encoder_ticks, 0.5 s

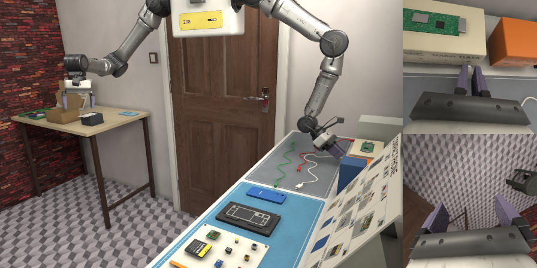R joints 12 41 -13 101 42 -91 142, 474 -395 278, 17 3 -98, 81 -57 12, 94. L joints 2 61 -87 79 -9 -69 -11, 114 608 53, 19 77 -61, 97 -24 0, 11. Torso joints 677. Base. Camera 1325 576 523, -85 -41 -32, -42 91 -5
2182,2517,1898,3192,2529,1015,3659,94,2075,2743,1061,2949,1940,1266,1928,11,677,0,0,2048

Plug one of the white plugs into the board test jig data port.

2182,2515,1898,3192,2528,1015,3660,94,2075,2748,1063,2928,1936,1284,1930,0,677,0,0,2048
